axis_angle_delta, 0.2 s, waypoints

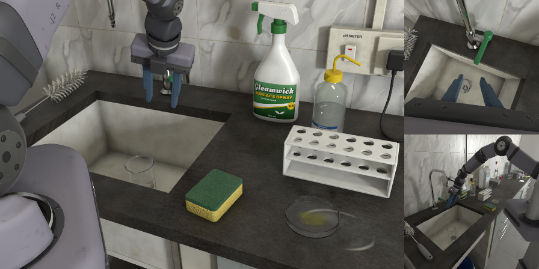R 351 509 913, -2 39 -92, 85 -48 -22, 51. Camera 172 -354 1346, 26 81 -53, 94 -34 -6

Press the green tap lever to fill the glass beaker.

position: 0.9 1.0 2.2; rotation: 0.73 0.52 0.43 2.3
